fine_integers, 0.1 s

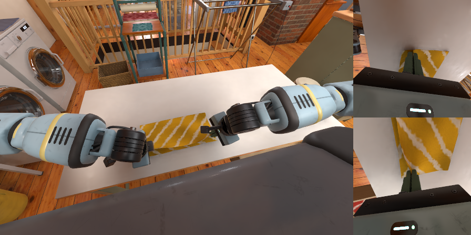R 383 -231 828, 29 4 -95, 94 17 30, 2. L 382 63 825, 30 -2 -95, 95 0 30, 2. Base. Head -14 55. Camera 180 -17 1309, 56 -14 -82, -24 -97 0
38319,-23144,82780,18769,22377,3275,176,38190,6306,82492,20565,20439,2954,176,0,0,0,-2445,9616

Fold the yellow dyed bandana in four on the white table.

37814,-23218,82488,18465,22866,3006,5,37702,6334,82298,20646,20537,2723,0,20,7,-1,-2441,9614
